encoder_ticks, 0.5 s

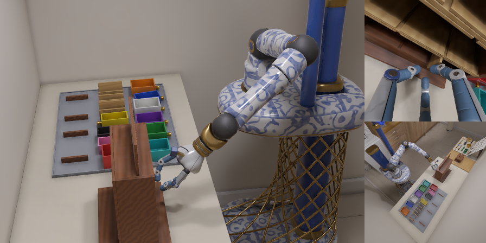R joints -100 68 -57 92 19 20 149, 469 456 894, 72 1 -69, 2 -100 0, 23, tips 0 -19 147, 17 10 146, -17 10 146. Torso joints 558. Base. Camera 543 1784 1871, -9 -86 -50, -99 12 -3
910,2824,1401,3100,2263,2276,3747,23,0,-19,147,17,10,146,-17,10,146,558,0,0,2048

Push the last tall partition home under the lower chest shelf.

929,2825,1406,3087,2263,2271,3738,23,0,-19,146,16,9,146,-17,10,146,558,0,0,2048
